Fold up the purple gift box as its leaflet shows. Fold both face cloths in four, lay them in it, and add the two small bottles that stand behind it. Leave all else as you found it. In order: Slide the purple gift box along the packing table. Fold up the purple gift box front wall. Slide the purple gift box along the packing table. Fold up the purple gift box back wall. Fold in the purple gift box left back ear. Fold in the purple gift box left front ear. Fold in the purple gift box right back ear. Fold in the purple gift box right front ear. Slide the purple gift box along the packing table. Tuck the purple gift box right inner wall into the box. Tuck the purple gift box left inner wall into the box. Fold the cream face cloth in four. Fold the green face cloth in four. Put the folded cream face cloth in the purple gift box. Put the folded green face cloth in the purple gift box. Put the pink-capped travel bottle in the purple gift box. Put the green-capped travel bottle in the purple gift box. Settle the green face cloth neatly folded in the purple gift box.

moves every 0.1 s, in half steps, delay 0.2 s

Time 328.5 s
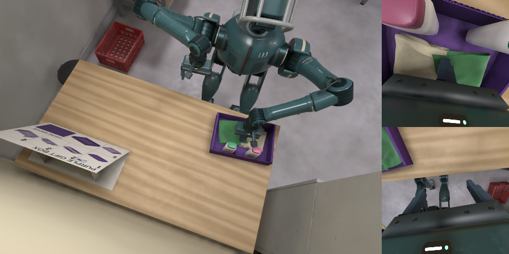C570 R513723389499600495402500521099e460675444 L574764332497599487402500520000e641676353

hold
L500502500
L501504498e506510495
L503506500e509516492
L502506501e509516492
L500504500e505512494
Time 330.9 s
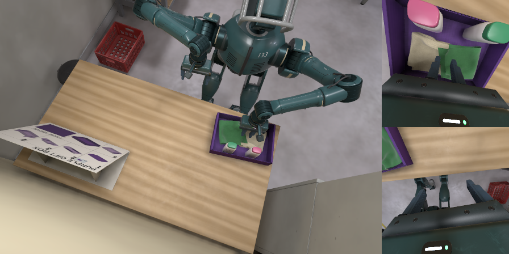C570 R513723389499600495402500521099e460675444 L576748334498599487402500521030e648674355

L530460517507500498500
L525466514506500499509
L520474510
L512482507503500500500e509490512
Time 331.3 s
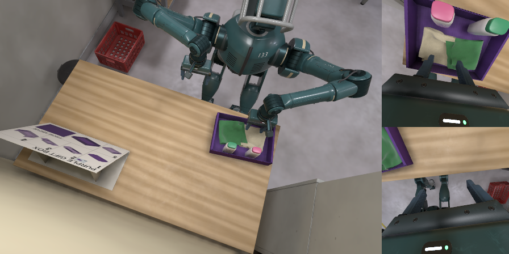C570 R513723389499600495402500521099e460675444 L583738338498600491402500521060e656671360

L506492505e502492507
L502498501501500498500
hold
hold
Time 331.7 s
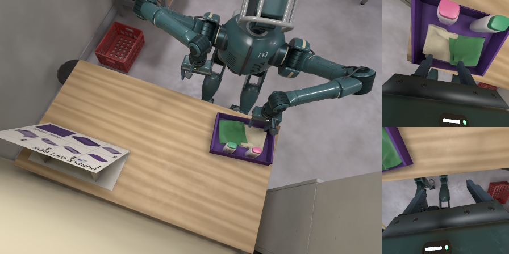C570 R513723389499600495402500521099e460675444 L585736339498600493402500521060e658670361

L518496503500500500504
L541490506502500501511
L566484509503500500500
L582480511504500498508
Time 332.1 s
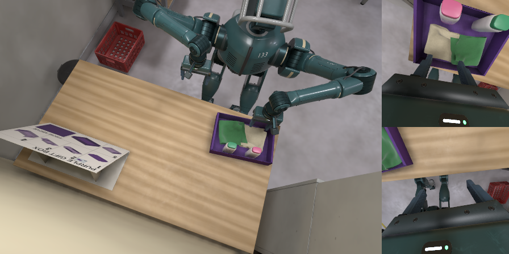C570 R513723389499600495402500522099e460675444 L587735340499600493402500521066e659670362

L589480515
L591480516503500500507
L592478514504500498500
L590478513504500498507
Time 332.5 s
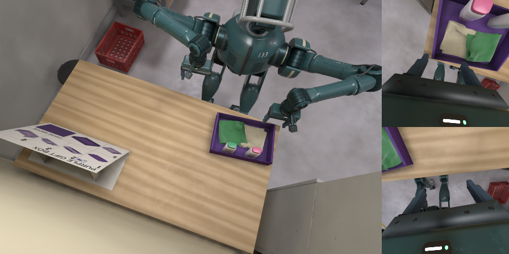C570 R513723389499600495402500521099e460675444 L604731342499600495402500521082e674674367

L590480513504500498500
L590480513504500498505
L582480514
L570482513502500497503
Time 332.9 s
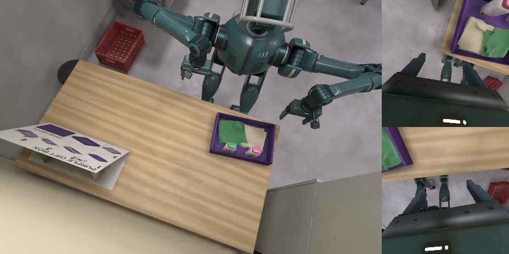C570 R513723389499600495402500521099e460675444 L623726345499600498402499521096e690684376

L554488508502500497500
L538492506
L520494503501500498500
hold
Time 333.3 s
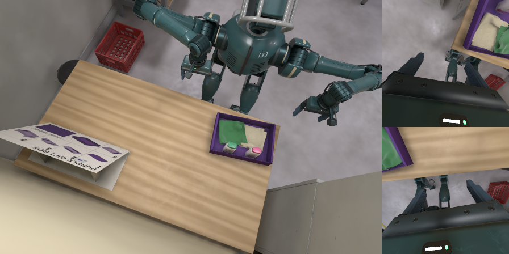C570 R513723389499600495402500522099e460675444 L637723348499600499402500521100e698694382

hold
hold
hold
hold
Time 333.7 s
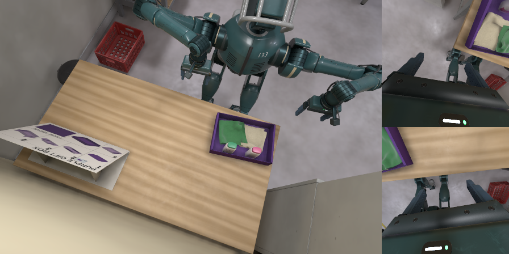C570 R513723389499600495402500522099e460675444 L638723348500600500402500521100e699695383

hold
hold
hold
hold
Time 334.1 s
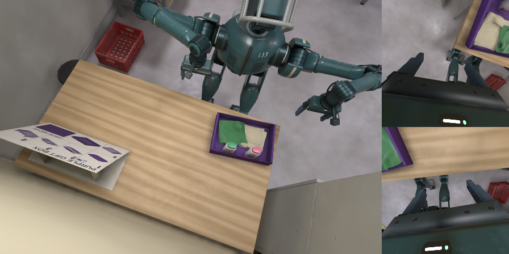C570 R513723389499600495402500521099e460675444 L638723348500600500402500521100e699695383

hold
hold
hold
hold
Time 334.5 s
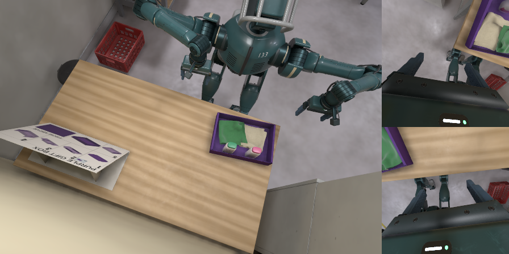C570 R513723389499600495402500521099e460675444 L638723348500600500402500521100e699695383

done
